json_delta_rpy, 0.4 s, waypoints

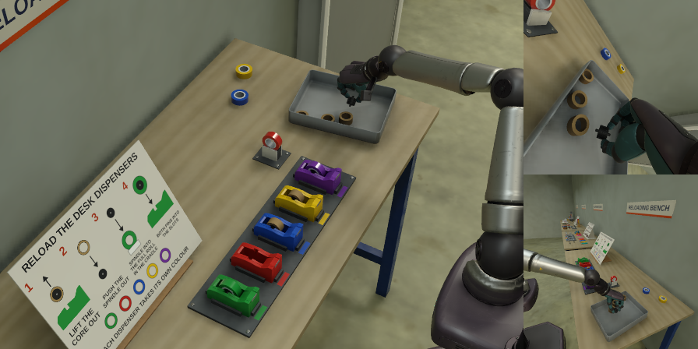R 595 -382 58, 1 -29 -96, 100 -2 2, 10, tips 14 29 124, 15 64 125, 6 44 67, -10 41 60, -22 41 54. Base. Camera -3 1179 1440, 35 -61 -72, -87 -50 0

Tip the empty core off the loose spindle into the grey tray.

{"arm": {"position": {"x": -0.2, "y": -5.1, "z": 3.2}, "rotation": {"roll": -0.4, "pitch": 0.2, "yaw": 0.0}, "grip": 0.00, "thumb": {"thumb_x": 0.4, "thumb_y": 5.0, "thumb_z": -1.0}, "index": {"index_x": 0.8, "index_y": -5.2, "index_z": -1.4}, "middle": {"middle_x": -0.4, "middle_y": 0.2, "middle_z": -0.1}, "ring": {"ring_x": -0.1, "ring_y": -0.1, "ring_z": 0.0}, "little": {"little_x": 0.5, "little_y": 0.1, "little_z": -0.4}}}
